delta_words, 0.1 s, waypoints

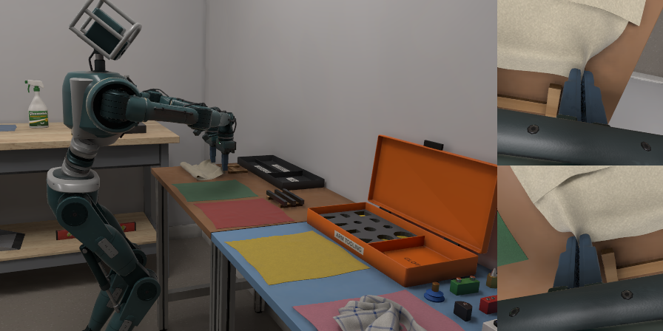R -87 490 2065, 0 100 1, -37 -1 93, 2. L -148 488 2208, 1 100 1, -37 0 93, 2. Base. Camera 526, 1 23 97, 100 -3 0

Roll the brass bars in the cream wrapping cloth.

R left 18 up 26 near 7 tipaway 0 open 1 L left 18 up 27 near 7 tipaway 0 close 2 B500500500
